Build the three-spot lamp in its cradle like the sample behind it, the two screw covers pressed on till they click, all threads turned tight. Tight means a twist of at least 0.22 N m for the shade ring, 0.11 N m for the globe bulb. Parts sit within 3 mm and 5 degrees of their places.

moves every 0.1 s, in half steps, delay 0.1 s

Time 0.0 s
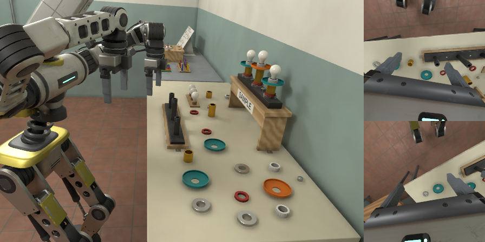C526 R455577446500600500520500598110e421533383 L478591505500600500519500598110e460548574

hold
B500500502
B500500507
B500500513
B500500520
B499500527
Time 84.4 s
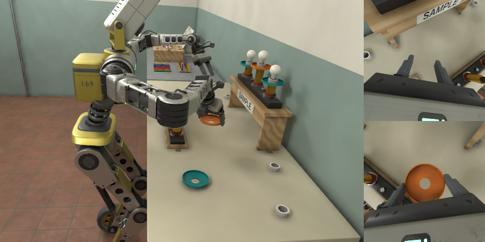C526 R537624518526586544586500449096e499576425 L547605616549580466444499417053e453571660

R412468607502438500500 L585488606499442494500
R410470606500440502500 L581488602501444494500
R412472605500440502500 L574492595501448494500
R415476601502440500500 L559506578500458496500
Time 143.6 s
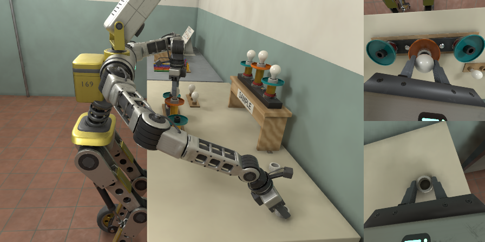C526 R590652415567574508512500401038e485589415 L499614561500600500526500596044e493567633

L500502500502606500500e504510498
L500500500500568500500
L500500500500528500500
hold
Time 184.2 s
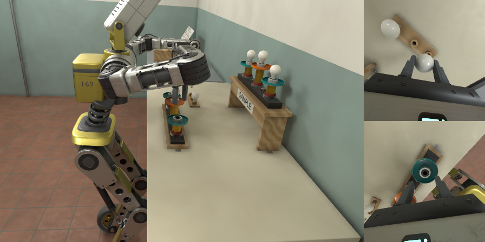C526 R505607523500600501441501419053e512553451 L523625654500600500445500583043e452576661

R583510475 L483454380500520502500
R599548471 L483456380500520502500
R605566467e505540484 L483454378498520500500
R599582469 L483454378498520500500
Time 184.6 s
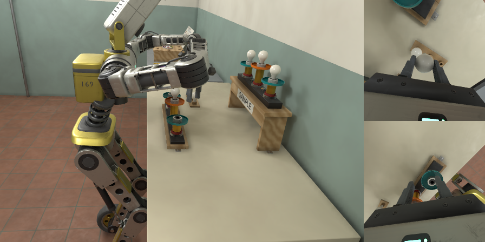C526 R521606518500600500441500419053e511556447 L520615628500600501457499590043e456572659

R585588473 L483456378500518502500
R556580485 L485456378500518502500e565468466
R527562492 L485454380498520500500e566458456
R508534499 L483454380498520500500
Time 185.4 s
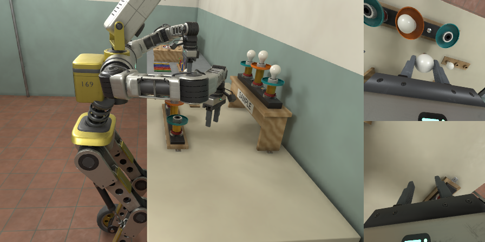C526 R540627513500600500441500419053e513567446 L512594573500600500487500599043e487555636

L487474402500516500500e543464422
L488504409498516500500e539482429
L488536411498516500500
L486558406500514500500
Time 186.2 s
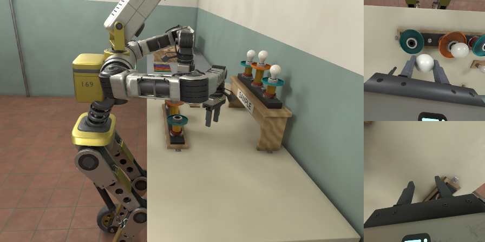C526 R540627513500600500441500419053e513567446 L506606531499600501510500599043e504556601

L495546461498506498500
L497526484
L500508496500502500500
hold
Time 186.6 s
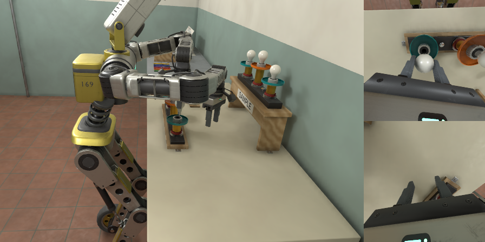C526 R540627513500600500441500419053e513567446 L505614524500600500514500599043e506559596

hold
L494502499
L488504499
L490508499e498492500
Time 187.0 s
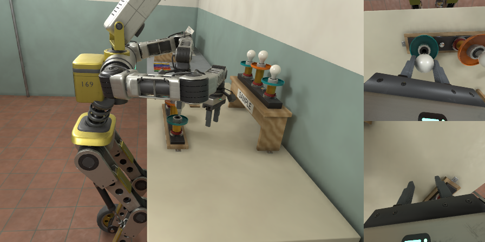C526 R540627513500600500441500419053e513567446 L505615524500600500515500599043e506559596

L496508500e500498502
L500510500e502506502
L500512500e502508500
L500508500e500502500
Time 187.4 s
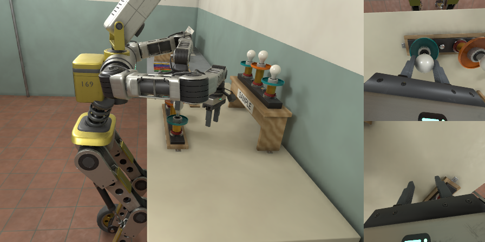C526 R540627513500600500441500419053e513567446 L503616524500600500515500599043e506559596

hold
hold
hold
L500506500
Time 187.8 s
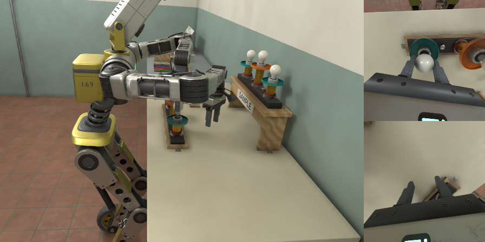C526 R540627513500600500441500419053e513567446 L503617524500600500515500599043e506560596

L500510500500500500515
L500508500
hold
hold
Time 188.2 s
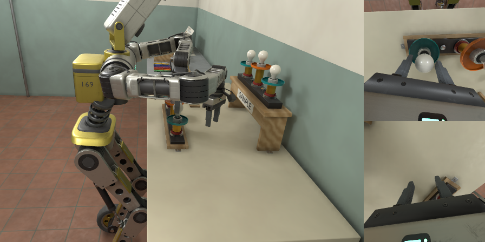C526 R540627513500600500441500419053e513567446 L503619524500600500515500599058e506560596

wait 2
L500492500500478500500
R500500500498498500500 L500482500500454500500
L502474500500438500500
L502466502500432500500
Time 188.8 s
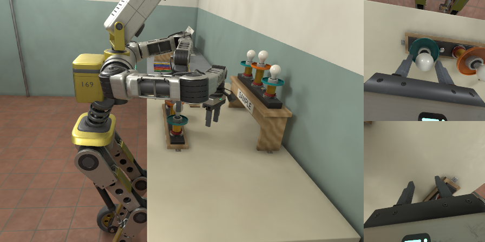C526 R540627513500600500442500419053e513567446 L503616524500600500493500600058e506559596

L503448512500444500500
L506430527500458500500
L515428560500452500500
R498496500500498500500 L522440590500440500500e466464587
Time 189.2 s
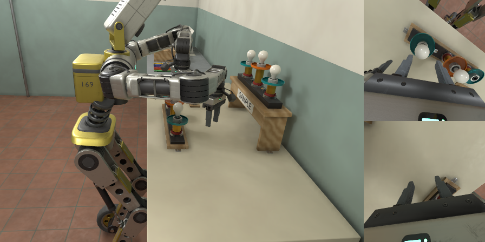C526 R540627513500600500442500419053e513567446 L504604528500600500454500589058e503552599

R486480505500482500500 L526460615500428500500
R471460509500458500503 L529474623500422500500
R452446516500432502500 L529490627500420500500
R438440519500412502500 L531502627502418500500
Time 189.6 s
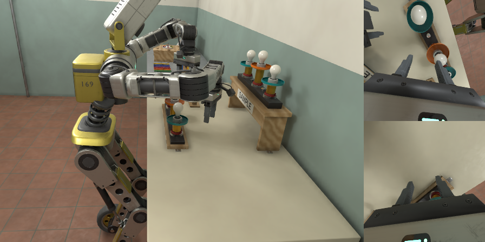C526 R535622514500600500460500408056e513565446 L510596552500600499415501552058e494547620

R430442522500402500500 L531518625502420502500e440516587
R430446522500400500500 L529532621500422500500
R430454522500400502500 L527544619500422500500
R430464520500400502503e503482516 L527550619502424500500
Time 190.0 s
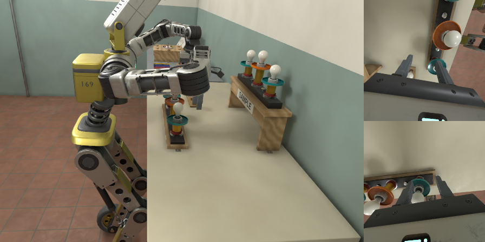C526 R520609519501600500531500405056e512561447 L516601579500600499400500495058e481551640

R430476520500402502500 L530552617502426500500
R434488518500408502500 L530554615502426500500
R452506516500430502500 L528554615502424500500
R469518509500454500500 L528556615500426500500
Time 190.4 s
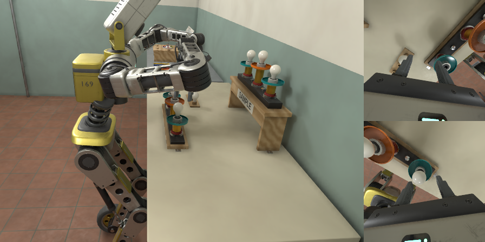C526 R505606523500600500587500451059e514559452 L523614608500600500423499436058e467562653

R484514505500476500500 L527560607500432498500e466526521
L524566595502440498500e477520514
L516560564502460500500
L507550531500480500500
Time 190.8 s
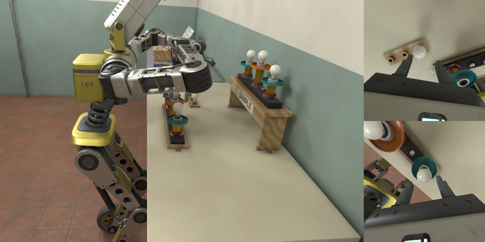C526 R503607524500600500592499461059e515560453 L528626626500600500455500411058e462566656

L503528510500492498500
hold
hold
hold
hold
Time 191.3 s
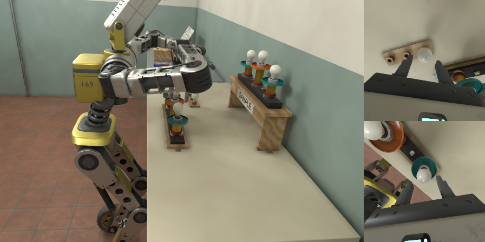C526 R503607523500600500592500461059e515560453 L528631629500600500461500408058e462568657

hold
R500524500 L500524498
R500546500 L500546498502500502500
R500552502 L500554498
R500544502 L500544498
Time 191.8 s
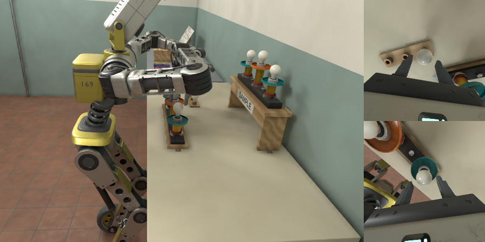C526 R503612523500600499592500461059e515563453 L528636629500600500461500408058e463570657

R498528500 L500528500
R498514500 L500512502
hold
L500502500
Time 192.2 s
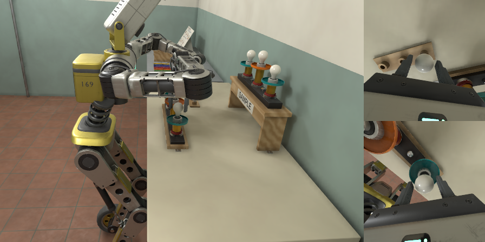C526 R503619524500600500592500461059e516566453 L528642628499600500461500408058e464572656

R500500500502500500478 L500500500500500500479
hold
hold
hold
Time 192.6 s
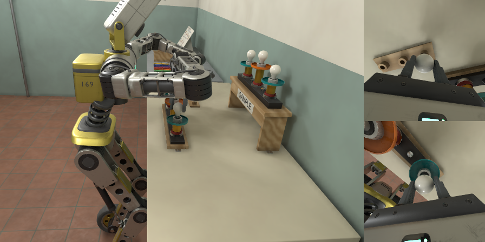C526 R503619524500600500592500461043e516566452 L528642629499600501461500408043e464572656

hold
hold
R500500500500550500500e498488502 L500472500
R500500500500600500500 L496442496500498500500
R500500500500620500500 L484424482500482500500
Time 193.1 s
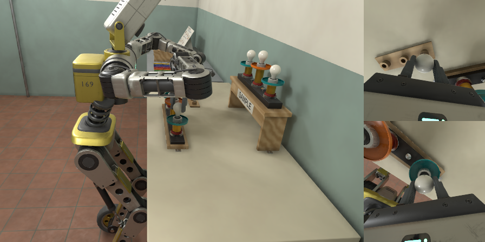C526 R503619524500600500579500439043e516565452 L528638629500600500461500408043e464571656

R500500500500620500500 L467422469500462500500
R500500500500620500500e496480502 L443426447500438500500
R500500500500620500500 L424432429500418500500
R500500498500618500500 L417440422500406502500e478478504
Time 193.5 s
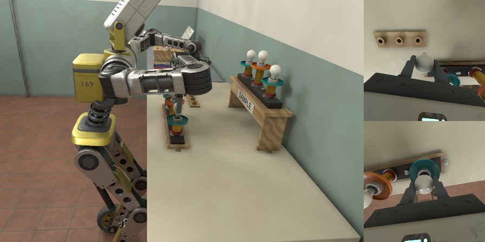C526 R503619524500600500503500400043e515562452 L519622620500600500494501400043e459567658

R500500498500618500500 L417448420500404502500e484470501
R500500498500618500500 L417462422500408502500
R500500498500614500500e494478501 L420476425500412502500
R500500498500576500500 L441498442498434502500
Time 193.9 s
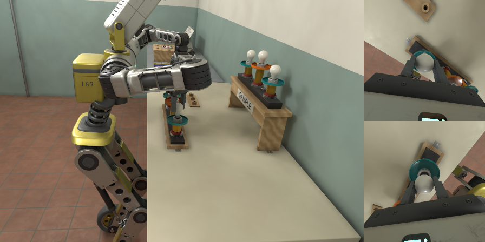C526 R503619524500600500419500441043e514557453 L499612601500600501565501424043e455561658

R500500498500530500500 L463518465498460500500
L483520484500480502500
L495508493
hold
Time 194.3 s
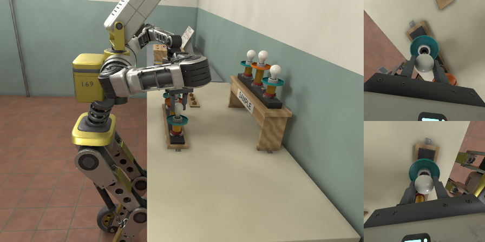C526 R503619524500600501412500453043e513556453 L494614597499600501578501438043e456560657

hold
L501502506498500498500
L503504510
L501508508
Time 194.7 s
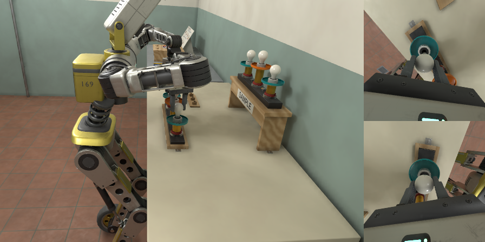C526 R503619524500600501412500453043e513556453 L494615597500600500579500438043e456561658

L502508502
L500510500
L500512498
L500510500
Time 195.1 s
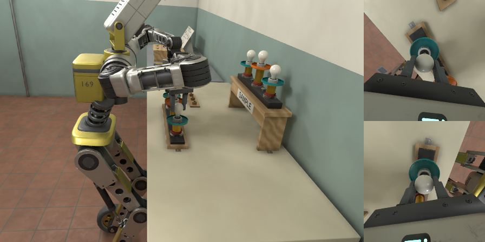C526 R503619524500600501412500453043e513556452 L495617598500600500579500438043e455562658

hold
hold
L500498498
R500500498498498500513 L500500498
R500500498498496500500 L500504500
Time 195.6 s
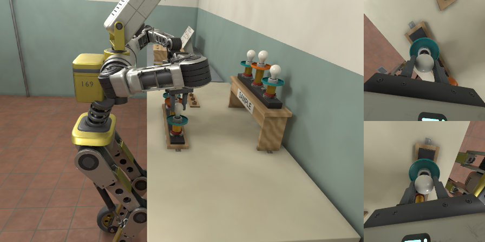C526 R503619524500600501412500453043e513556452 L495617598500600500578500438043e455562658

R500500498500486500500 L500510500500510500500
R500500500500446500500 L500508500500550500500
R500500500500404500500 L500504500500594500500
R500500500500384500500 L500500500500616500500e500502500
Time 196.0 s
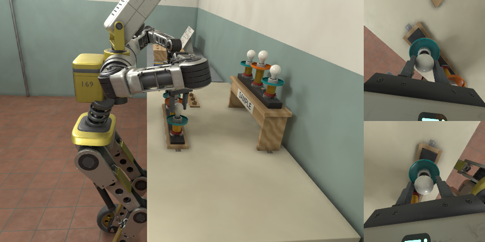C526 R503619524500600500428500430056e514557452 L495619598500600500561500420043e455563658

R500500500500380500500 L500500500500620500500
R500500500500378500500 L500500500500620500500
R502500500500378500500e504512500 L502500500500622500500e500502500
R500500500500380500500 L502500500500622500500
